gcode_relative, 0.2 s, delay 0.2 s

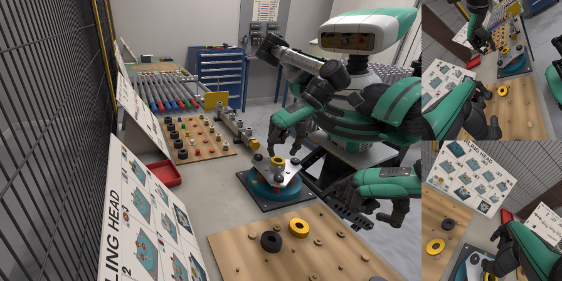R 457 174 169, 3 1 -100, 99 -16 2, 27, tips 15 18 124, 15 76 125, 6 43 75, -10 40 66, -22 39 59. L 416 390 143, 0 0 -100, -50 86 0, 23, tips 16 -20 106, 17 -73 107, 6 -44 74, -10 -40 67, -22 -39 60. Base. Camera 805 591 480, -29 -83 -48, -95 32 1

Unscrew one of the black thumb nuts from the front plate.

T1 G91 G1 X-0.5 Y-0.7 Z0.5 A-0.3 B0.1 C-0.3 S26.8
T2 G91 G1 X0.0 Y0.0 Z0.0 A0.0 B0.0 C0.0 S23.5
